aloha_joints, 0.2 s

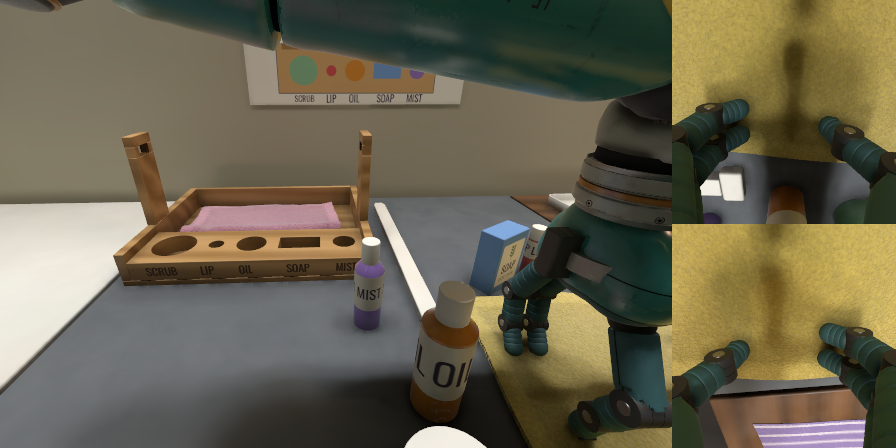R joints 74 106 -89 133 75 -53 59, 303 -389 779, 1 -1 -100, 99 -15 1, 54, tips 0 -36 145, 12 35 146, -12 35 147. L joints 104 -4 -84 71 -100 80 -90, 335 -215 779, 0 0 -100, -99 13 0, 54, tips 0 36 145, 12 -35 146, -12 -35 147. Torso joints 431. Base. Head -9 26. Camera 193 -14 998, 89 -14 -43, -15 -99 0
[1.811, -0.063, -1.459, 1.246, -1.739, 1.400, -1.574, 0.43, 0.000, 0.036, 0.145, 0.012, -0.035, 0.146, -0.012, -0.035, 0.147, 1.289, 1.842, -1.557, 2.316, 1.314, -0.931, 1.023, 0.42, 0.000, -0.036, 0.145, 0.012, 0.035, 0.146, -0.012, 0.035, 0.147, 0.431, 0.000, 0.000, 0.000, -0.151, 0.450]

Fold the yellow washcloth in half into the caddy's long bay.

[1.808, -0.065, -1.459, 1.240, -1.736, 1.399, -1.579, 0.29, 0.000, 0.031, 0.145, 0.012, -0.030, 0.146, -0.012, -0.030, 0.147, 1.289, 1.840, -1.557, 2.313, 1.317, -0.930, 1.020, 0.35, 0.000, -0.031, 0.145, 0.012, 0.030, 0.146, -0.012, 0.030, 0.147, 0.431, 0.000, 0.000, 0.000, -0.148, 0.450]
